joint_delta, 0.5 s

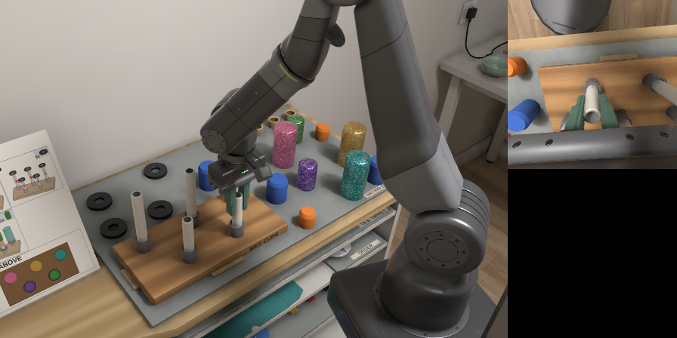R joints -49 36 107 0 38 28, 367 249 110, 0 0 -100, -35 94 0, 20. Torso joints 532. Base. Camera -401 497 839, 74 -27 -62, -32 -95 3

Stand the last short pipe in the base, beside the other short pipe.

R499501503498495503521 B500500500
